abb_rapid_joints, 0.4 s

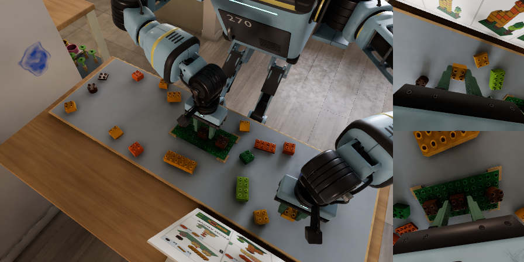R joints 128 5 -103 87 94 -78 81, 496 37 37, -1 -1 -100, 0 -100 1, 40. L joints 126 49 -96 81 91 -84 37, 606 346 63, 0 0 -100, 9 -100 0, 30. Torso joints 265. Base. Camera 877 240 660, -49 -29 -82, -53 85 1
T_ROB_R: MoveAbsJ [128.1,5.3,-102.8,87.1,93.6,-78.1,80.8], vmax, fine, tool0;
T_ROB_R: g_MoveTo 40.4;
T_ROB_L: MoveAbsJ [126.4,48.6,-96.4,80.6,91.3,-84.2,37.2], vmax, fine, tool0;
T_ROB_L: g_MoveTo 30.4;
Set_torso [265.3];
Set_base [0.0,0.0,0.0];

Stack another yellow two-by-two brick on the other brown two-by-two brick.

T_ROB_R: MoveAbsJ [129.0,5.7,-102.0,87.7,94.2,-79.0,80.7], vmax, fine, tool0;
T_ROB_L: MoveAbsJ [126.5,48.7,-96.1,82.7,91.1,-84.5,38.7], vmax, fine, tool0;
T_ROB_L: g_MoveTo 0.1;
Set_base [-0.1,-0.1,0.0];
